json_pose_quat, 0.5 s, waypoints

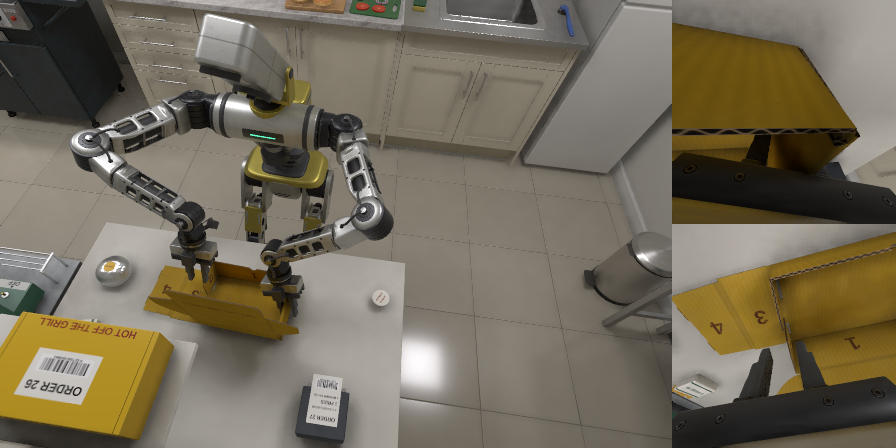R 457 -112 122, 34 0 -94, -1 100 0, 30. L 469 148 28, 40 24 -88, -1 97 25, 28. Base. Camera 863 328 1118, -55 -8 -83, -19 98 4
{"right": {"position": [0.457, -0.112, 0.122], "rotation": [0.173, -0.004, 0.985, 0.000], "gripper": 0.030}, "left": {"position": [0.469, 0.148, 0.028], "rotation": [0.204, 0.020, 0.971, 0.127], "gripper": 0.028}, "base": [0.000, 0.000, 0.000]}

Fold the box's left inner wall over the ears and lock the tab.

{"right": {"position": [0.466, -0.112, 0.091], "rotation": [0.232, -0.004, 0.973, 0.002], "gripper": 0.041}, "left": {"position": [0.469, 0.149, 0.023], "rotation": [0.213, 0.019, 0.968, 0.131], "gripper": 0.027}}
